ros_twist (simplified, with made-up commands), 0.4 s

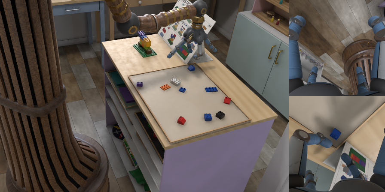R 659 -515 880, 2 -2 -100, 71 71 0, 41, tips 0 -30 162, 146 0 157, 0 31 163, -139 0 163. L 429 492 641, 0 0 -100, 85 -53 0, 195, tips 0 110 179, 110 0 179, 0 -110 179, -110 0 179. Base. Camera -848 -930 1787, 71 33 -62, 46 -89 5

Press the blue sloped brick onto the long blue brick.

right_twist: {linear: {x: -0.005, y: -0.024, z: -0.091}, angular: {x: -0.02, y: -0.02, z: 0.32}}
right_gripper: {position: 0.042}
right_thumb: {thumb_x: 0.000, thumb_y: 0.000, thumb_z: 0.000}
right_index: {index_x: 0.000, index_y: 0.000, index_z: 0.000}
right_middle: {middle_x: 0.000, middle_y: 0.000, middle_z: 0.000}
right_ring: {ring_x: 0.002, ring_y: 0.000, ring_z: 0.004}
left_twist: {linear: {x: 0.000, y: 0.000, z: 0.000}, angular: {x: 0.00, y: 0.00, z: 0.00}}
left_gripper: {position: 0.195}
left_thumb: {thumb_x: 0.000, thumb_y: 0.000, thumb_z: 0.000}
left_index: {index_x: 0.000, index_y: 0.000, index_z: 0.000}
left_middle: {middle_x: 0.000, middle_y: 0.000, middle_z: 0.000}
left_ring: {ring_x: 0.000, ring_y: 0.000, ring_z: 0.000}
cmd_vel: {linear: {x: 0.000, y: 0.000}, angular: {z: 0.000}}
